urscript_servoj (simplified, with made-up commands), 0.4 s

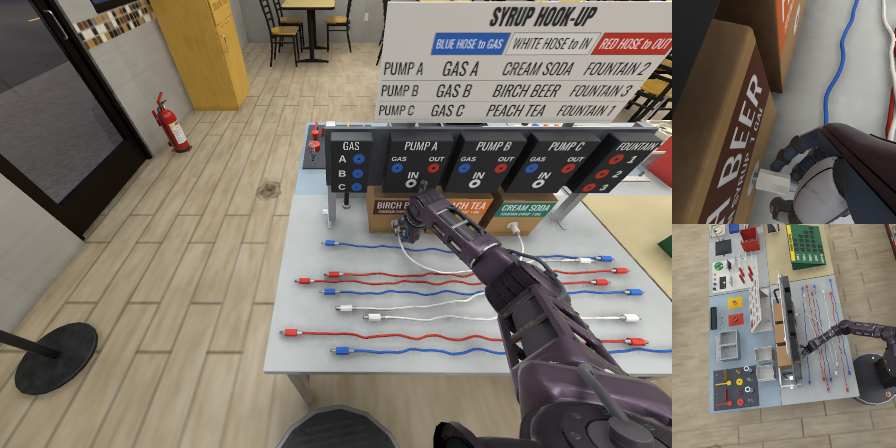R joints 45 38 -47 66 48 -68 143, 606 -275 61, 58 47 -66, -26 -66 -70, 18, tips 7 29 102, 23 60 105, 1 58 106, -8 36 47, -18 35 43. Torso joints 722. Base. Head -9 49. Camera 128 -15 661, 65 -10 -75, -15 -99 0
servoj([0.7773, 0.6596, -0.8202, 1.1509, 0.8354, -1.1940, 2.5014])
rq_move(199)
set_thumb([0.007, 0.029, 0.102])
set_index([0.023, 0.060, 0.105])
set_middle([0.001, 0.058, 0.106])
set_ring([-0.008, 0.036, 0.047])
set_little([-0.018, 0.035, 0.043])
set_torso([0.722])
set_base([0.000, 0.000, 0.0000])
set_head([-0.1518, 0.8484])

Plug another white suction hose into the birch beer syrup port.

servoj([0.7779, 0.6589, -0.8204, 1.1490, 0.8352, -1.1919, 2.4992])
rq_move(165)
set_thumb([0.011, 0.020, 0.104])
set_index([0.020, 0.060, 0.105])
set_middle([0.005, 0.060, 0.105])
set_ring([-0.008, 0.034, 0.051])
set_little([-0.018, 0.034, 0.048])
set_base([0.000, 0.000, -0.0003])
set_head([-0.1522, 0.8471])
